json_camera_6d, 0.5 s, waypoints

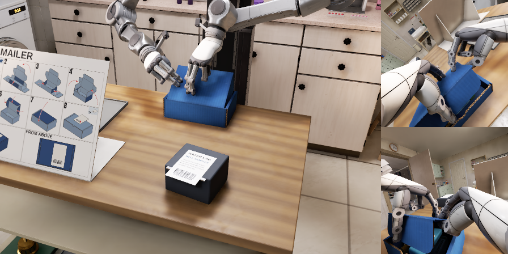R -39 -146 1226, 72 69 -8, -22 11 -97, 5, tips 16 35 133, 24 51 132, 8 61 137, -11 47 60. L 29 -138 1231, 0 85 53, 53 -45 72, 94, tips 9 7 134, 25 -104 136, 6 -104 136, -10 -44 68. Base. Camera 1410, 1 -86 -51
{"right": {"position": [-0.039, -0.146, 1.226], "rotation": [0.660, -0.713, -0.238, -0.225, 0.115, -0.968], "gripper": 0.005, "thumb": [0.016, 0.035, 0.133], "index": [0.024, 0.051, 0.132], "middle": [0.008, 0.061, 0.137], "ring": [-0.011, 0.047, 0.060]}, "left": {"position": [0.029, -0.138, 1.231], "rotation": [-0.845, -0.280, 0.455, 0.534, -0.450, 0.716], "gripper": 0.094, "thumb": [0.009, 0.007, 0.134], "index": [0.025, -0.104, 0.136], "middle": [0.006, -0.104, 0.136], "ring": [-0.010, -0.044, 0.068]}, "base": [0.000, 0.000, 0.000]}

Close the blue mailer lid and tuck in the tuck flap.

{"right": {"position": [-0.038, -0.138, 1.234], "rotation": [0.671, -0.709, -0.218, -0.217, 0.093, -0.972], "gripper": 0.000, "thumb": [0.019, 0.066, 0.119], "index": [0.022, 0.045, 0.129], "middle": [0.005, 0.035, 0.121], "ring": [-0.011, 0.047, 0.060]}, "left": {"position": [0.031, -0.128, 1.241], "rotation": [-0.841, -0.283, 0.462, 0.540, -0.372, 0.755], "gripper": 0.079, "thumb": [0.008, -0.001, 0.135], "index": [0.025, -0.101, 0.136], "middle": [0.007, -0.103, 0.135], "ring": [-0.010, -0.044, 0.069]}, "base": [0.000, 0.000, 0.000]}
